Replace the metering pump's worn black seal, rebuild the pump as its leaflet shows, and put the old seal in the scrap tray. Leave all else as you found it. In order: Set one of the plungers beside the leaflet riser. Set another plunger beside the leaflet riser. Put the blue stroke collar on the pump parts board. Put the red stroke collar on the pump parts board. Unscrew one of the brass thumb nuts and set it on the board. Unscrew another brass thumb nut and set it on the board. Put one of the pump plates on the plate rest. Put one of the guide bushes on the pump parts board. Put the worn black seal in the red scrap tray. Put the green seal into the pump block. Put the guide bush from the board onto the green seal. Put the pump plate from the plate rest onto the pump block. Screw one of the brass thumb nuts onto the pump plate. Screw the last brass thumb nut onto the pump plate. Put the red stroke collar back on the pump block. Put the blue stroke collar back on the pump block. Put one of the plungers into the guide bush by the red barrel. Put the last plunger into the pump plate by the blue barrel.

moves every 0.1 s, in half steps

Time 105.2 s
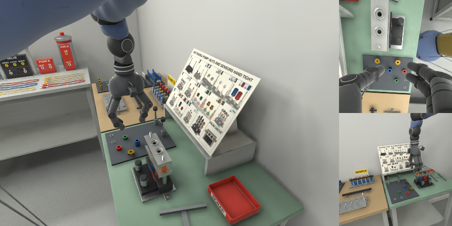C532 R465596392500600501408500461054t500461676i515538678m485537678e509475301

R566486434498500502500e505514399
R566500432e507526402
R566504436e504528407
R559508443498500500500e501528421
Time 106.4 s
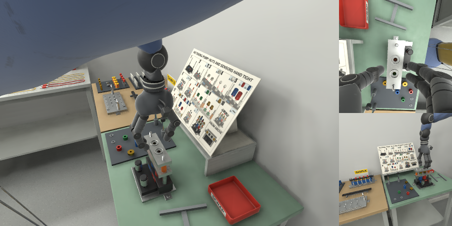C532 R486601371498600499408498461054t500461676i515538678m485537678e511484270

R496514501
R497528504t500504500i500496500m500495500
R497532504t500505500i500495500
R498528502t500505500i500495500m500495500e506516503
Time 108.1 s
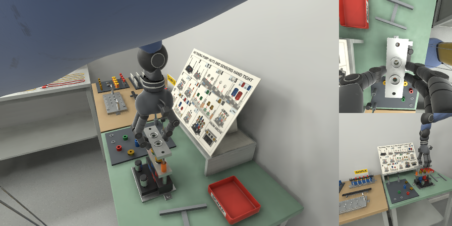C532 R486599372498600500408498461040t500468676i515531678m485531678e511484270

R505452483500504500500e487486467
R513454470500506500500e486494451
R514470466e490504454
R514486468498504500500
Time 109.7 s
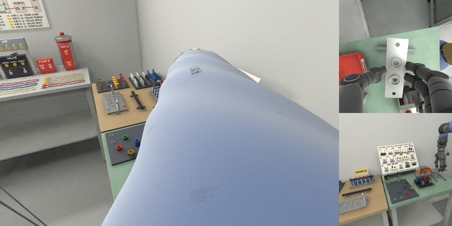C532 R509623328497600500401497484040t500468676i515531678m485531678e500511224

R498570498e506534499
R498546500e503536494
R498522500
hold
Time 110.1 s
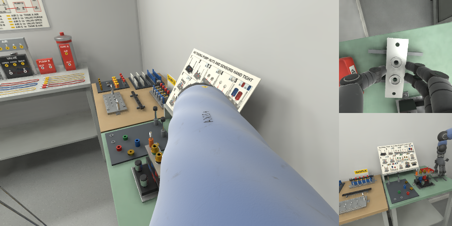C532 R509635327497600499401497484040t500468676i515531678m485531678e502517225

R496496501
hold
hold
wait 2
R498496502
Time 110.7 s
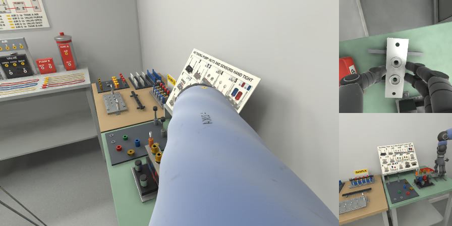C532 R509635327498600500401498484040t500468676i515531678m485531678e502517225

hold
hold
hold
R497504504
R497514506
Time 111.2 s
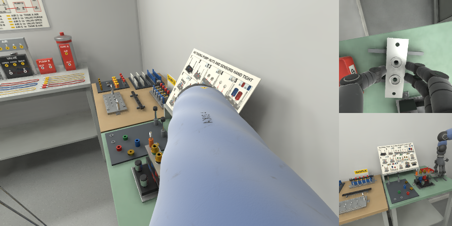C532 R509635328498600500401498484040t500468676i515531678m485531678e502517226

R497516504
R498514502e500516498
hold
R496500499
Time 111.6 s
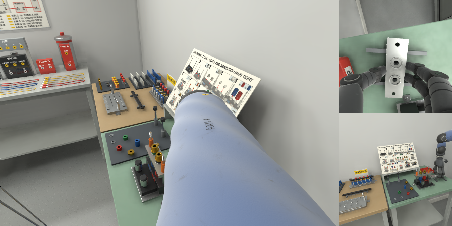C532 R509639328498600500401498484040t500468676i515531678m485530678e503518227

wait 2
Rt500512497i500490498m500490498
Rt500499500i500499500m500499500
Rt500498500i500501500m500501500
Rt500498500i500503500m500503500
Rt500498500i500503500m500503500
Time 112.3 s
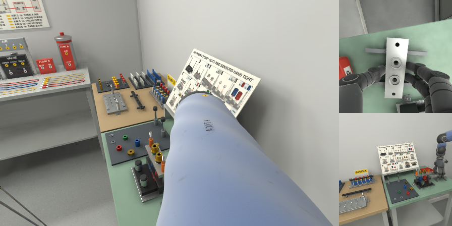C532 R509640328498600500401498484045t500466676i515533678m485532678e503518227

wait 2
Rt500499500i500501500m500501500
Rt500499500i500501500m500501500
Rt500499500i500501500m500501500
Rt500499500i500501500m500501500
hold
Rm500501500
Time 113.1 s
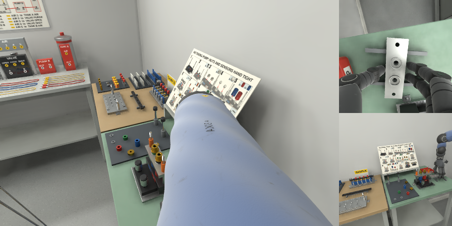C532 R509640328498600500401498484050t500463676i515536678m485535678e503518227

R498488500t500508500i500492500m500492500
R498470500t500511500i500488500m500488500
R495448503t500507500i500493500m500493500
R495426505t500504499i500497499m500498499
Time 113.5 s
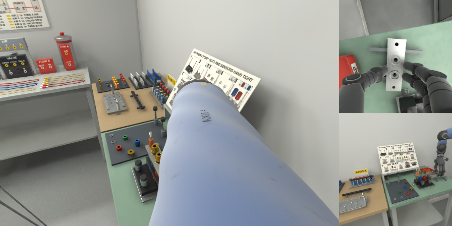C532 R509632329498600500401498484034t500471676i515527678m485527678e502518225

R492412511500498500500t500507498i500494498m500495498
R488406522500496500500t500508498m500494498e500470510
R482408535498494500500t500500501i500500501m500500501e509456528
R475416550498492502500t500507498i500494499m500494499e516450545
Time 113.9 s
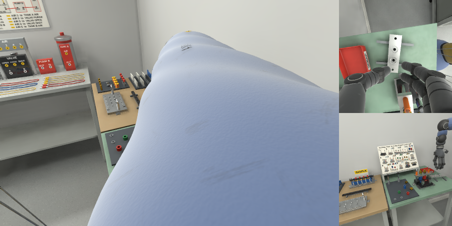C532 R507614333499600500402499481024t500477675i515523677m485524677e502511227

R467428561497490504500t500498501i500500501m500500501e520446558
R461438570497486504500t500505499i500496499m500496499e519426568
R458448576500486502500t500496502i500502501m500502501e515426576
R458454580500486502500e516442582
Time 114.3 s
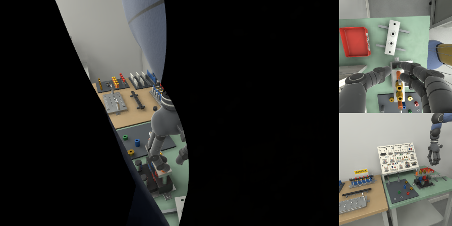C532 R498599350497600499404497471022t500477676i515522677m485522677e506495243

R458462578499486504500e517456580
R459472574499488504500e514464573
R465492561502490502500e510478561
R476518545502492502500e513502545
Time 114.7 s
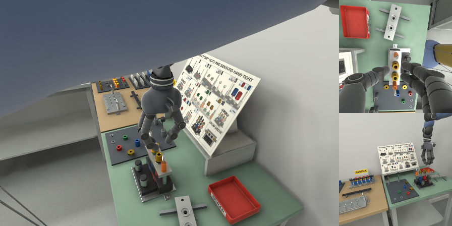C532 R491596365496600498407495463026t500475676i515523678m485523678e509485261

R485534526e513518529
R492540509502498500500e510522512
R494528501e506522499
R496510499e503516494
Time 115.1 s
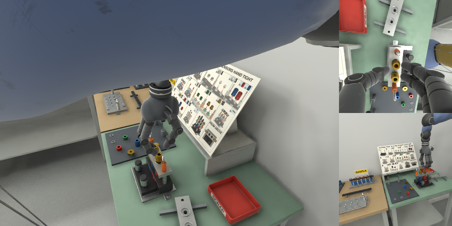C532 R489604367495600498408495461026t500475676i515523678m485523678e511488266

Re499506494
hold
hold
R496512501
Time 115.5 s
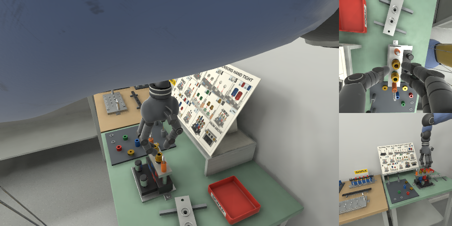C532 R489604367495600498408495461026t500475676i515523678m485523678e511488266

R496528499t500504500i500497500m500497500
R498534500t500505500i500496500m500496500
R498530500i500496500
R496516499t500505500i500496500m500496500
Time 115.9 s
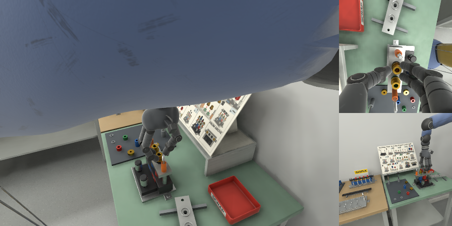C532 R489611367495600498408495461018t500480676i515519678m485520678e513492268

Rt500505500i500496500m500496500
Ri500496500m500496500
Rt500499500i500501500m500496500
Rt500499500i500501500m500496500
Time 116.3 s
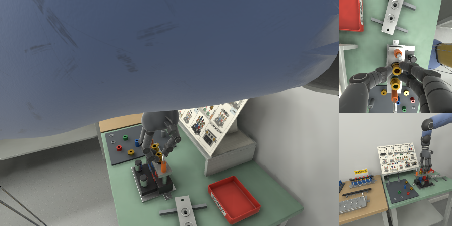C532 R489611367495600498408495461013t500482677i515518678m485517678e513492268

Rt500504499i500497499m500499500
Rt500508497i500494498m500498498
R496494499t500506498i500496499m500500499
R496476499t500506498i500495499m500498499
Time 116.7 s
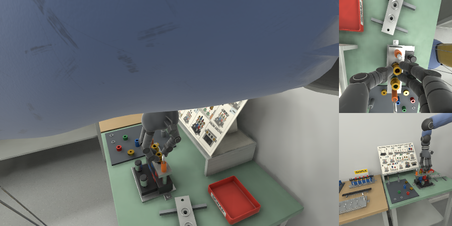C532 R489611367495600498408495461011t500484676i515518678m485516677e513492267

R495454503i500494498m500497499
R491434515t500506498e489466502
R484422532i500493498
R474438556
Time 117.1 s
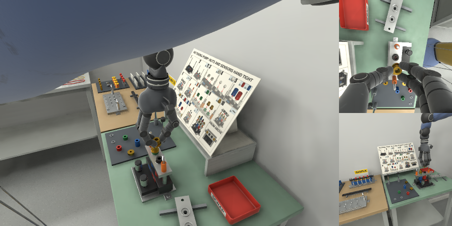C532 R487597372496600499408495461010t500484676i515518678m485516677e511485269

R466466579t500506498m500496499
R462490593t500507498e503476602
R459506598e502484608
R457510598t500507497i500492497e500492608
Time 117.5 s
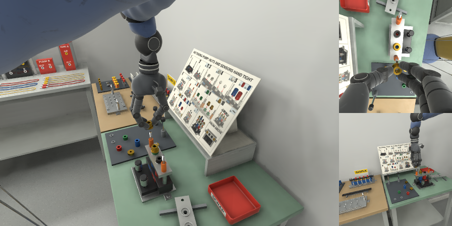C532 R479596393495600497408495461010t500485677i515518678m485515678e511479291

R457512598t500508497i500491497m500495498
R457516598t500509496m500494498
R457526594
R462542589e493524598
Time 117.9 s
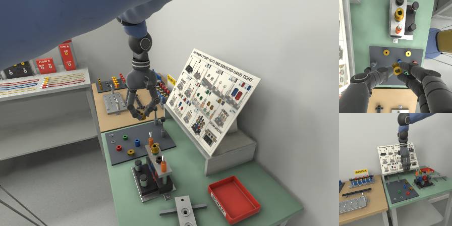C532 R470601414495600497408495461009t500485676i515518678m485515678e510480316

R466556581t500508497i500490496e492532594
R470574566e498548581
R477588551e503560565
R485594530e506566550
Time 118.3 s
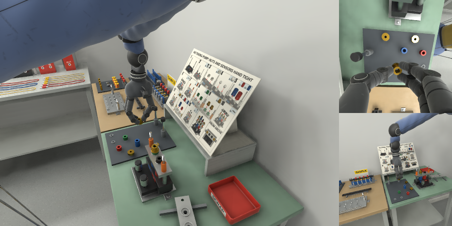C532 R464619428495600497408494461009t500485676i515517678m485515678e508488336

R491592515e508564534
R495572505
R498548502
R498524498
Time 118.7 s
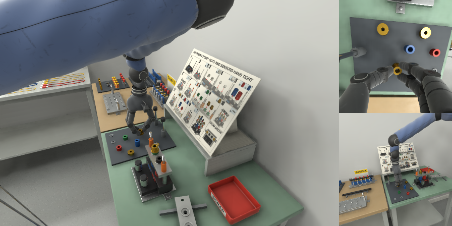C532 R464633429495600498408495461009t500485676i515517678m485515678e509499342

hold
hold
hold
R498508500
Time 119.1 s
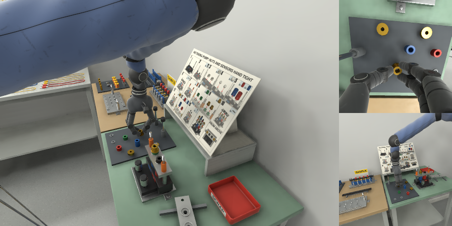C532 R464634429495600498408495461009t500485676i515517678m485515678e510499342

R500516500
R500518500
R500512500
R498506500
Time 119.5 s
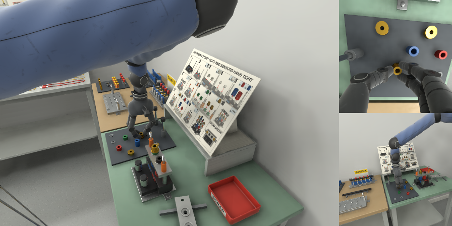C532 R464638429495600498408495461009t500485676i515517678m485515677e510502343

hold
hold
Rt500504498i500495498m500498499
Rt500501500i500500501m500501500
Rt500499500i500502500m500502500
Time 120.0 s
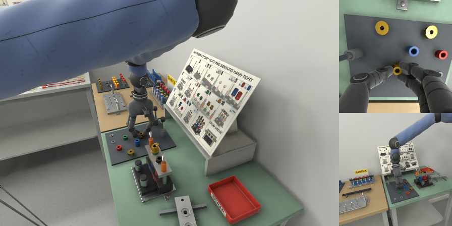C532 R464638429495600498408495461010t500484676i515517678m485515677e510502343

Rt500498500i500503500m500503500
Rt500496499i500504499m500504500
Rt500497500
Ri500502500m500503500
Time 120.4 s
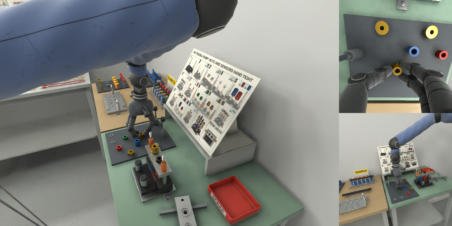C532 R464638429495600498408495461017t500480676i515521678m485519677e510503343

Rt500498500i500499500
Rt500498500
hold
hold
R498476500t500497500i500503500m500503500
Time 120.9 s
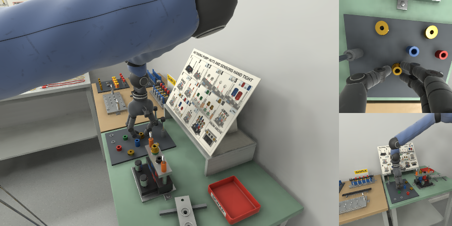C532 R464637429495600498408495461020t500478676i515521678m485520677e510502343

R498452500t500497500
R498426498e495454481
R500410490e493442472
R506400479e495442457
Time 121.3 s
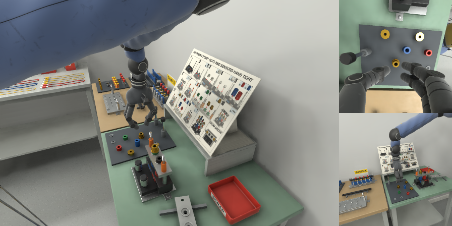C532 R465621427496600499408496461026t500475676i515524678m485523677e509493338

R512400466e500446443
R519410447e502452429
R524426431e507462414
R530444418e509476402
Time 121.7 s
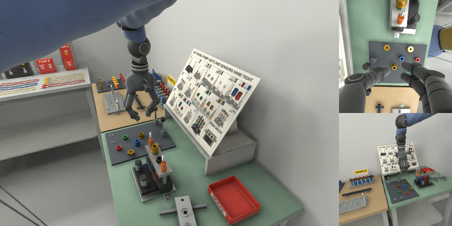C532 R469604417496600499408496461026t500475676i515524678m485523677e510481321

R534458410e509488398
R534474406e510498394
R537484403e508506394
R537490401e505510391
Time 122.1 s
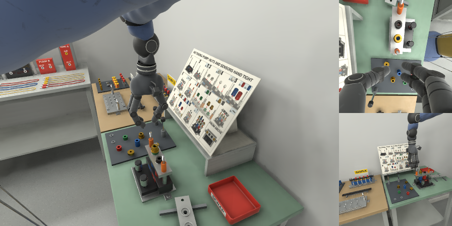C532 R479598393495600499408495461026t500475676i515524678m485523677e511479297

R535490401
R535494403
R534502408
R527524426e497528426
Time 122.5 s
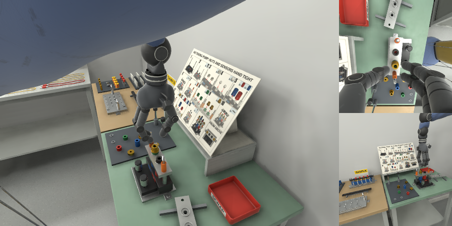C532 R487598372495600499408495461026t500475676i515524678m485523677e511484272

R519544450e502532456
R508548475e507532483
R501542492
R496522497
